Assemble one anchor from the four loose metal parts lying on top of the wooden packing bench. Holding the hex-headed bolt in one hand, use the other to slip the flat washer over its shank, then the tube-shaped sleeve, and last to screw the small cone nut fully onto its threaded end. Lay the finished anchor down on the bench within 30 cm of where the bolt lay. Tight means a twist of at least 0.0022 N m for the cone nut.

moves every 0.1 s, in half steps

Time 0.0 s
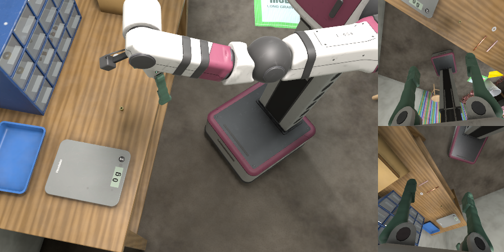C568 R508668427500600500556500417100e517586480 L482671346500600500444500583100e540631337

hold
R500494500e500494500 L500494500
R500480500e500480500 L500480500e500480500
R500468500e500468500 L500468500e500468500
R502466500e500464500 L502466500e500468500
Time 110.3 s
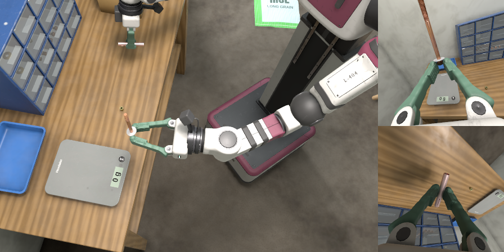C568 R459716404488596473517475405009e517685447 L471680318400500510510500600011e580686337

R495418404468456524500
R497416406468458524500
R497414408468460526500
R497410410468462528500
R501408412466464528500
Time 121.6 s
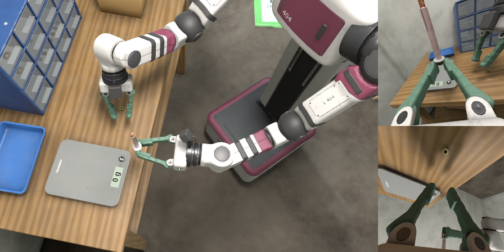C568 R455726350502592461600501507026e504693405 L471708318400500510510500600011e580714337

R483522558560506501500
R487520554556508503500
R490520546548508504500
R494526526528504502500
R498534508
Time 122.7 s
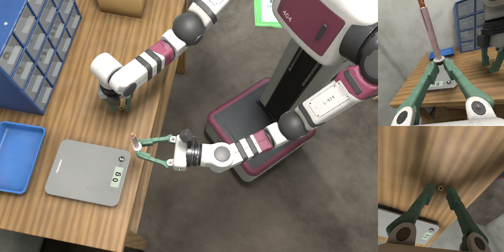C568 R452737362500600500600500502026e504683395 L471708318400500510510500600011e580714337

R500500500500494500500
R500502500500486500500
R500504500500478500500
R500504500500474500500
R500504500500474500500
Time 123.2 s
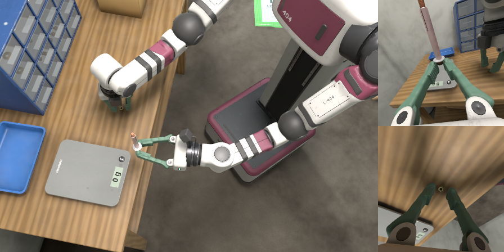C568 R452738362500600500599500517026e504683395 L471708318400500510510500600011e580714337

R500508500500478500500
R500512500500488500500
R500514500500496500500
R500512500
R500508500
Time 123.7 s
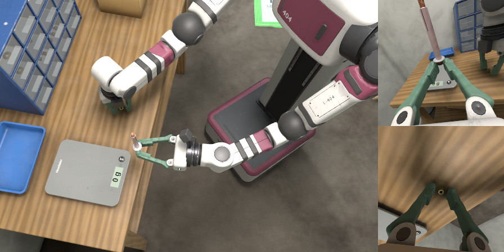C568 R452741362500600500596500527026e504682394 L471708318400500510510500600011e580714337

R500504500
hold
hold
R500500500500500500474
hold
hold
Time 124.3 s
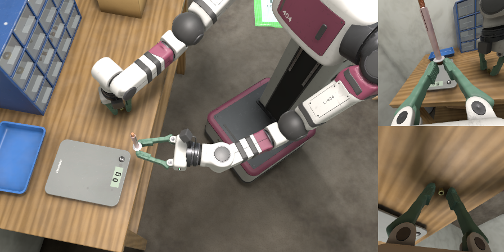C568 R452742361500600500596500527026e504681394 L471708318400500510510500600011e580714337

hold
hold
hold
hold
hold
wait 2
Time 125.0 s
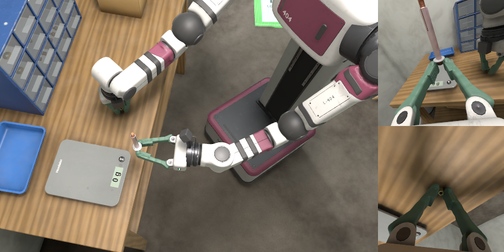C568 R452742362500600500596500527010e504681394 L471708318400500510510500600011e580714337

hold
hold
hold
hold
hold
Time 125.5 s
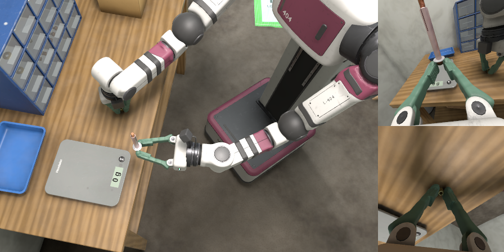C568 R452742362500600500596500527010e504681394 L471708318400500510510500600011e580714337

hold
R502490502 L500500500496500502500
R502478502 L500500500492500502500
R500466500 L500498502488500500500
R500458498500500500500 L500498502484500500500
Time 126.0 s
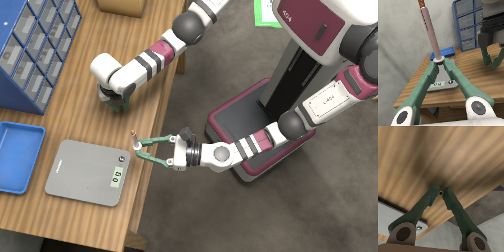C568 R452736361500600500596500527010e504683395 L471708318400500510510507599011e579713337

R502452492492498502500 L502498500480500502500
R506450486482496504500 L502500500476500504500
R510448478472494504500 L500500500476500502500
R512444472466490506500 L500500500476500502500
R516436470462486510500 L500498500476500502500
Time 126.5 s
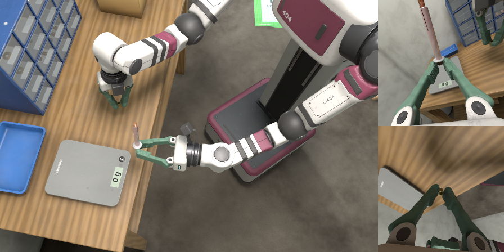C568 R454721356495597476594513532010e505689400 L471708318400500510510530595011e579713337

R524426470458482512500 L500498500476500502500
R532416470456476514500 L502498500476500502500
R540408474456472518500 L502500500476500502500
R550400479456468522500 L500500500474500502500
R558398483458464524500 L500500500476500502500
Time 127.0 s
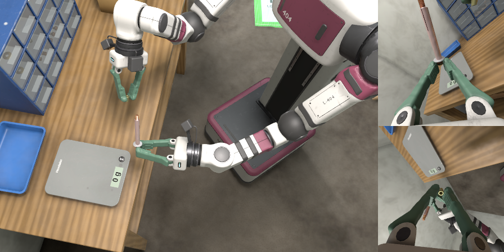C568 R465696349489578438578545542010e506697408 L471708318401500510509552585011e579713337

R560410485464464524500 L500498502476500502500
R556432485470468522500 L500500502476500502500
R532472480482480514500 L500500500476500502500
R508506474494492504500 L500500498476500502500
R498518476 L500500498480500502500
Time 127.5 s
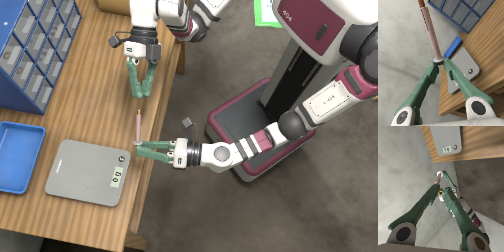C568 R474687344493564424562563547010e508700410 L471708318401501510508570571011e579713337

R498512482 L500500500484500502500
R500506492 L502498502486500502500
L502498502490500502500
hold
R500500500
hold
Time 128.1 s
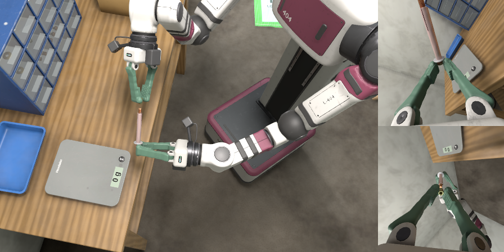C568 R474688342493564424563563547010e510700408 L471708318401500510506577564011e580714337

hold
R500498500502488512500
R500500498502476528500
R500500498504464544500
R500500498507454556500
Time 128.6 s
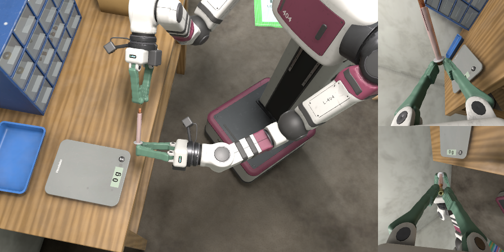C568 R474688342493565424533573559010e510700407 L471708318401500510506577564011e580714337

R500500498507450560500
R502502496505448560500
R502502496505448562500
R500500498507448562500
R500500498507448562500
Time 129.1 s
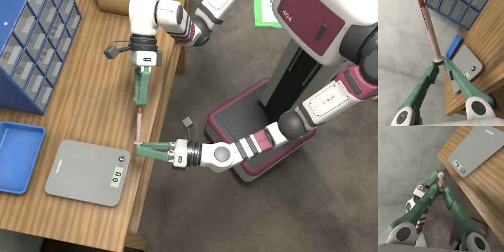C568 R474688341492565424458567561010e510700406 L471708318401500510506576564011e580714337

R500500498507450560500
R500502498504460548500
R500500498504472534500
R500500500502486518500
R502500500500496506500
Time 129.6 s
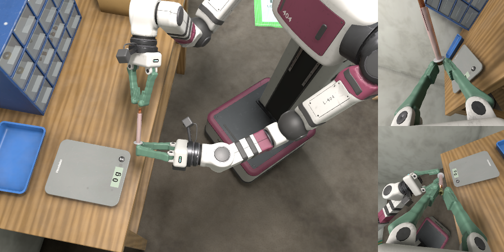C568 R474689341491565424424545547010e511700406 L471708318401500510506576564011e580714337

hold
hold
R500500500
R500500500500498500500
R500502498
hold
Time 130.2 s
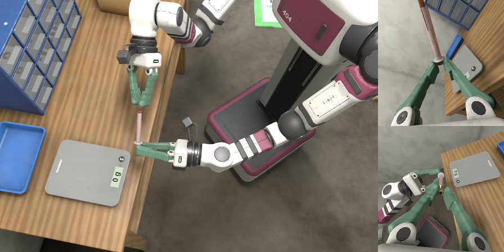C568 R474689340492565424423545546010e511700406 L471708318401500510506577564011e580714337

R500502498500500498500
R500502496
hold
hold
R500500500
hold
hold
R500502498
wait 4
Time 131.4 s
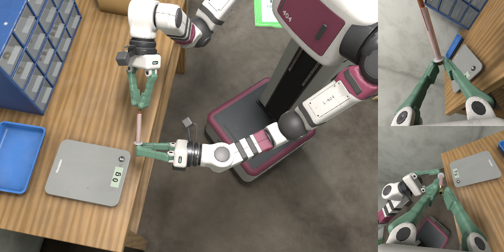C568 R474689340493565424424545546010e511700406 L471708318400500510506576564011e580714337

R500500498496532464500
R500500498493562428500
R500502498493572416500
R500502498491574414500
R500502500491576412500
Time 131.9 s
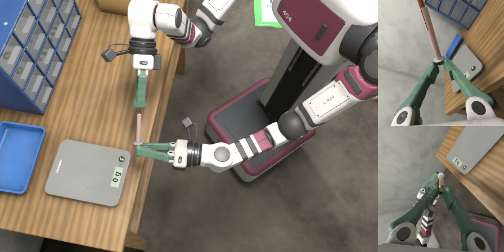C568 R474689340493565424491575565010e511700405 L471708318400500510506576564011e580714337

R500500500493576412500
R500500498493574414500
R500502498493574414500
R500502498493574414500
R500502498493574414500
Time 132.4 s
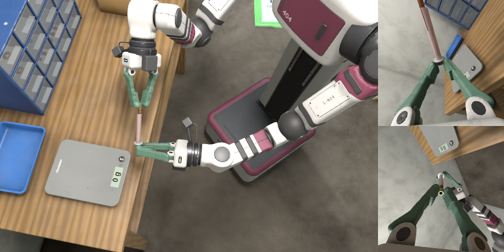C568 R474689340493565424585544530010e511700405 L471708318400500510507576564011e579714337

R500502500491574414500
R502502500491574414500
R502502498493574414500
R500500498493572414500
R500502498493572414500
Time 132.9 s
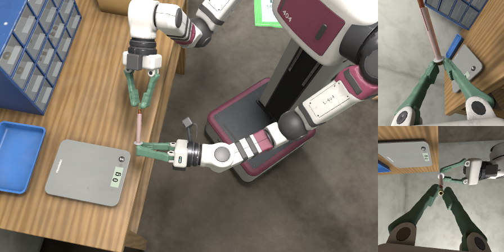C568 R474689340493565424586465462010e511700406 L471708318400500510507576564011e580714337

R500502498493574414500
R500502498491574414500
R502500498491574414500
R502502500493574414500
R500502498491572414500
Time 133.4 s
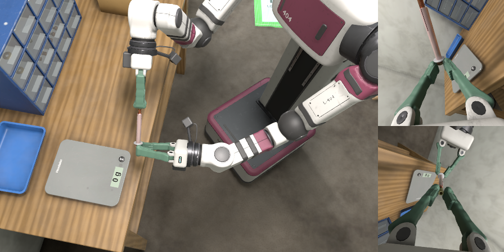C568 R474689340493565424494424435010e511700405 L471708318400500510507576564011e580714337

R500502498491572414500
R500502498493574414500
R500500498493574414500
R502500498491568420500
R502500500495542450500
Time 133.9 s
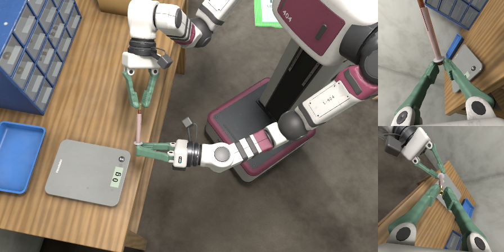C568 R473689339493565424410462477010e511700405 L471708318400500510506576564011e579714337

R502500502498514482500
R500498504
R500496504
L500500498
hold
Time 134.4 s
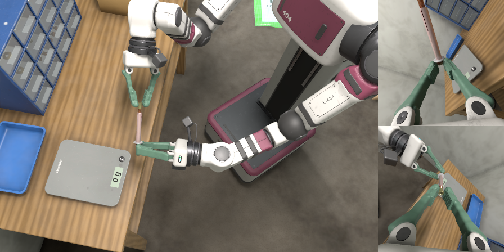C568 R474689340493564424406469483010e511700406 L471708318401500510506577564011e579713338

R502498502
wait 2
R500500500
R500502498502500500510
R500502498
hold
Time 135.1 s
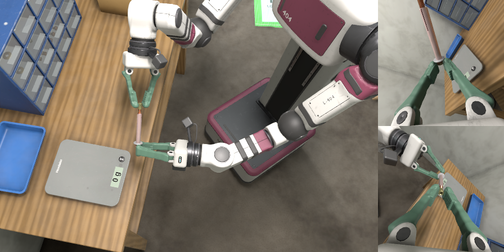C568 R474690340493565424406470483011e511700405 L471708318401500510506576564011e579713337

hold
hold
hold
R500500500500494506500
R500498500502468538500
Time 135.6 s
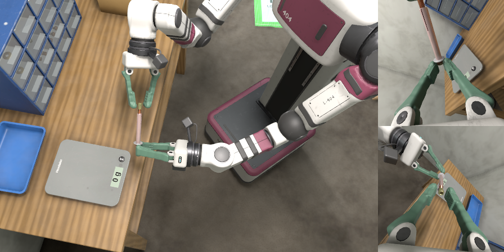C568 R473690340493565424409464478020e511700406 L471708318401500510506577564011e579713337

R500500500507442570500
R502500500507430584500
R502500500507426586500
R502498500509426586500
R500498500509428586500
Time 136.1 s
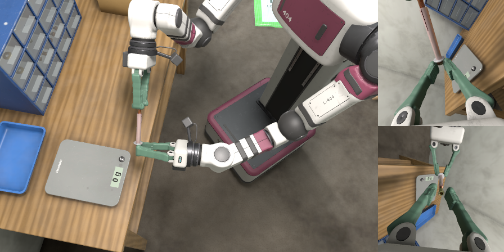C568 R474689340493565424491424436020e511700406 L471708318401500510506577564011e579713337

R500500500509428586500
R500500500509426586500
R500500500507426586500
R500500500507428586500
R500500502509428588500
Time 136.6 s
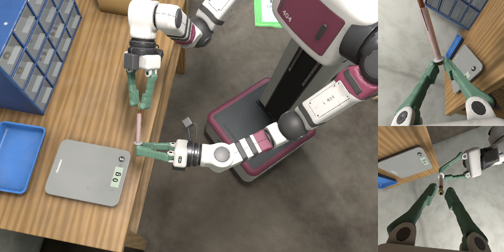C568 R473690340492564424584463460020e511700406 L471708318401500510507577564011e579713337

R502498500509426588500
R502498500509426586500
R500500500509428586500
R500500500507428586500
R500500500507426586500
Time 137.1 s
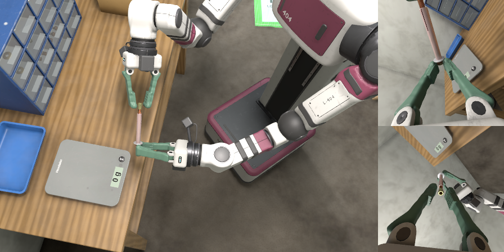C568 R474689339493564424587542527020e511700406 L471708318401500510506577564011e579713337

R500500502509426586500
R500500502509428588500
R500500500507428588500
R502498500507426586500
R502498500509426586500
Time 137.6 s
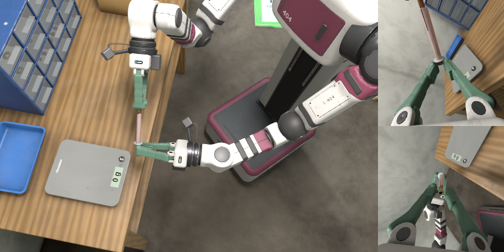C568 R474689340493564424496576565020e511700406 L471708318401500510506576564011e579713337

R500500500509428586500
R500500500509428586500
R500500500507432580488
R500500500505458550500
R500500500502486516500
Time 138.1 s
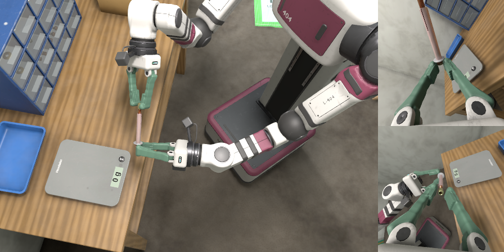C568 R473690340493565424424545546016e511700406 L471708318401500510506577564011e579713337

R502498500500498502500
hold
hold
hold
hold
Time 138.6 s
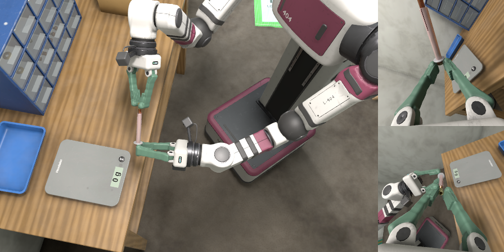C568 R474689340493565424424545546010e511700405 L471708318401500510506577564011e579713337

R500500500496532462500
R500500500493564426500
R500500502493574414500
R500500500491574412500
R500500500491576412500
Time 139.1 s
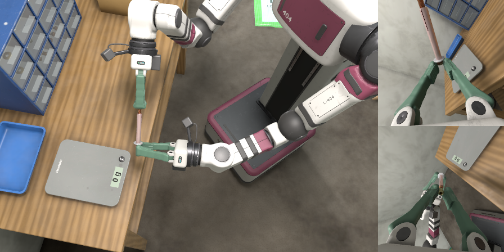C568 R474690339493564424505577564010e511700406 L471708318400500510507577564011e579713337

R500500502491576412500
R500498500491574412500
R500498500493574412500
R500500500493576412500
R502500500491576412500
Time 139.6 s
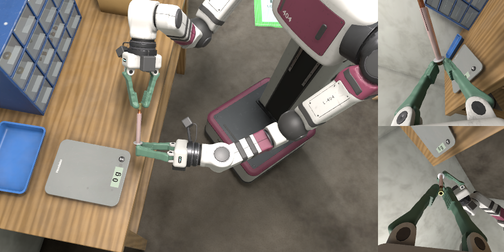C568 R473690339492565424592534520010e511700405 L471708318400500510506577564011e579713337

R502500502491574412500
R500500502491574412500
R500500500493576412500
R500500500493576412500
R502500500491574412500
